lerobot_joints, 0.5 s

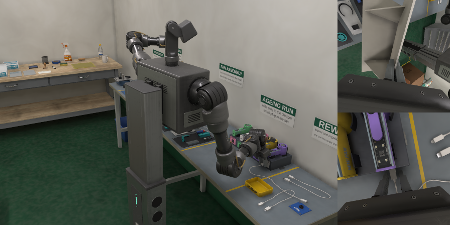R joints 12 6 -15 93 -7 -84 31, 545 -213 838, 35 -5 -94, -15 -99 0, 28. L joints 142 69 -138 116 -83 46 -88, 333 416 1198, -31 -39 -87, -54 -67 50, 3. Torso joints 872. Base. Camera -773 -1149 1782, 53 76 -38, 82 -57 -1
{"right_j1.pos": 12.0, "right_j2.pos": 5.8, "right_j3.pos": -14.9, "right_j4.pos": 93.1, "right_j5.pos": -7.2, "right_j6.pos": -84.3, "right_j7.pos": 30.9, "right_grip.pos": 25, "left_j1.pos": 141.9, "left_j2.pos": 69.0, "left_j3.pos": -137.5, "left_j4.pos": 116.2, "left_j5.pos": -83.3, "left_j6.pos": 45.8, "left_j7.pos": -87.5, "left_grip.pos": 2, "t1.pos": 871.7, "forward.pos": 0.0, "left.pos": 0.0, "turn_left.pos": 0.0}

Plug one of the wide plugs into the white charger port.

{"right_j1.pos": 9.5, "right_j2.pos": 3.0, "right_j3.pos": -10.8, "right_j4.pos": 104.5, "right_j5.pos": -8.3, "right_j6.pos": -91.4, "right_j7.pos": 27.9, "right_grip.pos": 25, "left_j1.pos": 141.9, "left_j2.pos": 69.0, "left_j3.pos": -137.6, "left_j4.pos": 116.0, "left_j5.pos": -83.4, "left_j6.pos": 46.1, "left_j7.pos": -87.8, "left_grip.pos": 0, "t1.pos": 871.8, "forward.pos": 0.3, "left.pos": 0.0, "turn_left.pos": 0.0}
